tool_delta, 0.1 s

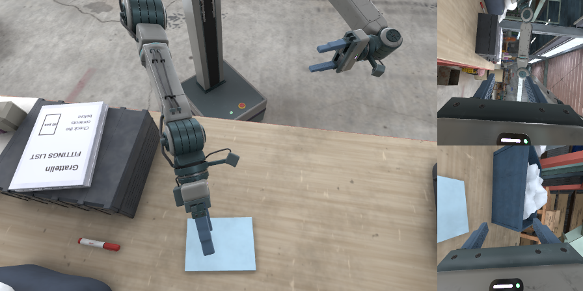R -48 484 42, 20 50 -84, 11 -87 -48, 90. L 267 461 517, -97 0 -25, 0 -100 0, 60. Camera 1433, -4 89 46, 100 5 0

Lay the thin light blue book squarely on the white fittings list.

R513496517500504497500 L500500500500500500500
